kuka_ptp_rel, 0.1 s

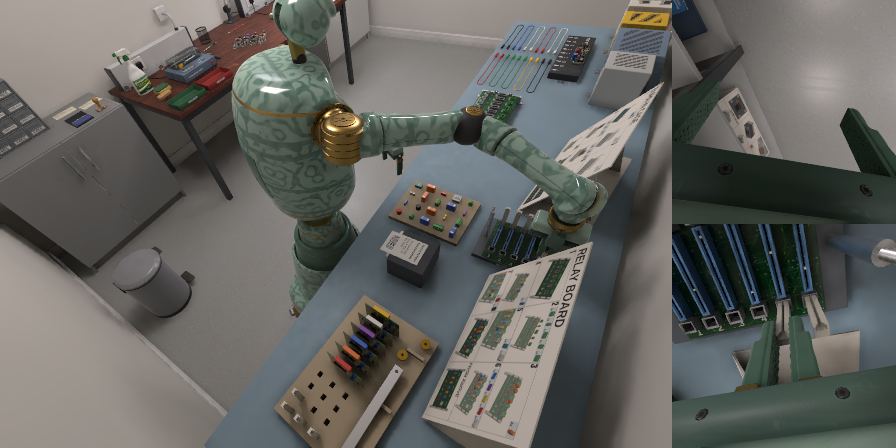R joints 90 11 96 73 65 100 -147, 421 -611 917, 0 0 -100, 52 -86 0, 11. L joints 14 -3 -22 91 43 -122 65, 398 105 706, 0 0 -100, 0 100 0, 110. Torso joints 326. Base. Camera -166 -869 1697, 16 62 -77, 89 -42 -15

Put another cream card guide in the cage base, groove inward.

R: GRIP(6.1)
